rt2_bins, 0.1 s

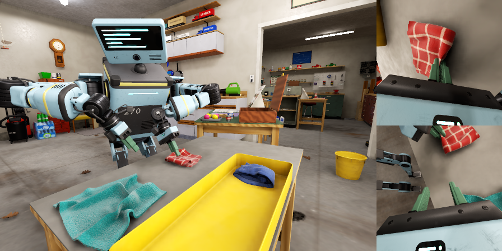R 452 -159 90, -7 54 -84, 98 17 3, 50. L 455 44 18, 49 19 -85, -80 -30 -53, 4. Base. Camera 1165 -348 302, -83 54 -18, 55 84 -2

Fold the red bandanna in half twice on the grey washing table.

0 129 128 128 127 128 128 140 129 128 130 128 129 128 247 128 128 128
